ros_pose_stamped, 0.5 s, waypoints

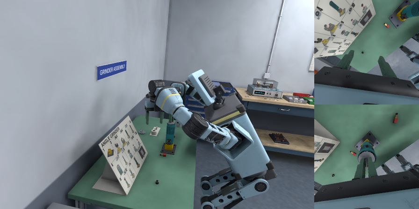R 451 40 229, 0 0 -100, -51 -86 0, 9. L 522 310 314, -1 1 -100, -87 -49 0, 72. Base. Camera 328 1367 755, 17 -94 -30, -98 -19 7
right_pose: {position: {x: 0.4508, y: 0.0398, z: 0.2288}, orientation: {x: -0.965, y: 0.263, z: 0.001, w: 0.001}}
right_gripper: {position: 0.0094}
left_pose: {position: {x: 0.5218, y: 0.3105, z: 0.3142}, orientation: {x: -0.862, y: 0.507, z: 0.005, w: 0.001}}
left_gripper: {position: 0.0724}
base: {forward: 0.0000, left: 0.0000, turn_left: 0.000}

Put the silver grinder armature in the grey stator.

right_pose: {position: {x: 0.4506, y: 0.0395, z: 0.2086}, orientation: {x: -0.965, y: 0.263, z: 0.001, w: 0.002}}
right_gripper: {position: 0.0000}
left_pose: {position: {x: 0.5214, y: 0.3106, z: 0.3143}, orientation: {x: -0.862, y: 0.507, z: 0.005, w: 0.001}}
